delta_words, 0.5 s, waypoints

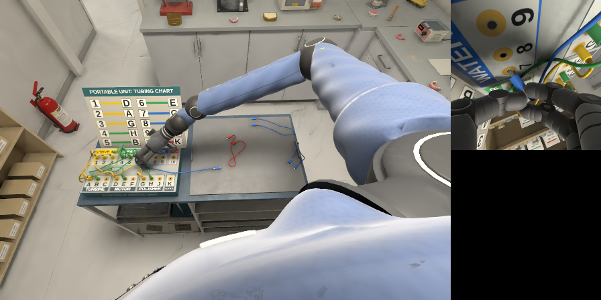R -375 810 466, -76 62 -22, -6 -40 -92, 0, tips 0 -10 158, 15 7 160, -15 2 159. Base. Head -25 58. Camera 905, 0 85 52, 100 0 0

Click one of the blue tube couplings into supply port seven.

R right 12 up 1 away 7 tipaway 0t500502498i500497499m500500500 B500500500 E501500
